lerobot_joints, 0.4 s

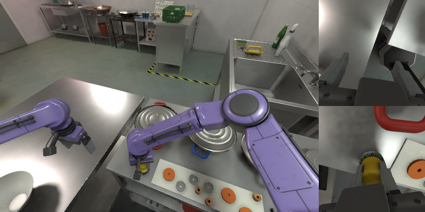R joints 105 0 57 97 -58 -66 99, 393 61 50, 0 0 -100, 12 -99 0, 33. L joints 126 73 51 120 -54 -98 58, 430 309 170, 0 0 -100, -26 -97 0, 94. Torso joints 762. Base. Camera 132 -3 682, 72 -3 -70, -4 -100 0
{"right_j1.pos": 105.2, "right_j2.pos": 0.0, "right_j3.pos": 57.0, "right_j4.pos": 96.6, "right_j5.pos": -58.0, "right_j6.pos": -66.1, "right_j7.pos": 98.8, "right_grip.pos": 35, "left_j1.pos": 125.8, "left_j2.pos": 72.6, "left_j3.pos": 51.2, "left_j4.pos": 120.2, "left_j5.pos": -53.8, "left_j6.pos": -97.6, "left_j7.pos": 58.3, "left_grip.pos": 100, "t1.pos": 762.3, "forward.pos": 0.0, "left.pos": 0.0, "turn_left.pos": 0.0}

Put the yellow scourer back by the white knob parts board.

{"right_j1.pos": 103.6, "right_j2.pos": -0.1, "right_j3.pos": 57.0, "right_j4.pos": 95.9, "right_j5.pos": -59.4, "right_j6.pos": -66.3, "right_j7.pos": 99.1, "right_grip.pos": 63, "left_j1.pos": 125.7, "left_j2.pos": 72.6, "left_j3.pos": 51.2, "left_j4.pos": 120.2, "left_j5.pos": -53.9, "left_j6.pos": -97.5, "left_j7.pos": 58.2, "left_grip.pos": 100, "t1.pos": 762.9, "forward.pos": 0.0, "left.pos": 0.0, "turn_left.pos": 0.0}
